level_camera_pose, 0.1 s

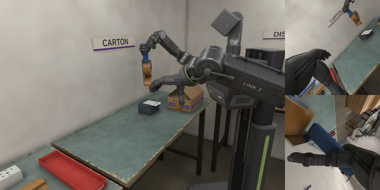R -37 83 1213, -98 18 -11, 19 46 -87, 31, tips 87 -13 63, 17 28 67, 7 32 69, -6 22 64, -16 23 64. L 76 201 586, -24 94 25, 64 35 -68, 81, tips 12 19 99, 18 -97 100, 3 -97 101, -10 -98 97, -24 -95 80. Base. Camera 531, -1 30 95, 100 4 0
R491521553402518489519546413031t500500500i500500500m500500500r500500500l500500500 L519550397476594525564535432081t500500500i500500500m500500500r500500500l500500500 B500500500

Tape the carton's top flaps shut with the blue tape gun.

R491520553402519489519547414030t500500499i499499496m500501497r500500494l501499494 Li499500500r500500501 B444479436
